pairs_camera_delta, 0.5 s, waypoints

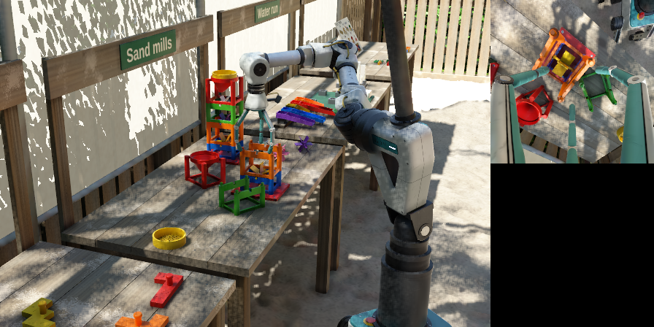R 42 -61 2269, 2 93 38, -25 37 -89, 107, tips 0 -60 200, 52 30 200, -52 30 200. Base. Camera 903, 0 -94 -34

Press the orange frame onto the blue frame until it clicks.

position x=-1 y=-19 z=+20 rotation rx=-1.2 ry=-21.1 rz=-7.8 grip=+1 thumb thumb_x=+0 thumb_y=+1 thumb_z=+0 index index_x=+0 index_y=+0 index_z=+0 middle middle_x=+0 middle_y=+0 middle_z=+0 | base forward=+0 left=+0 turn_left=+0.0
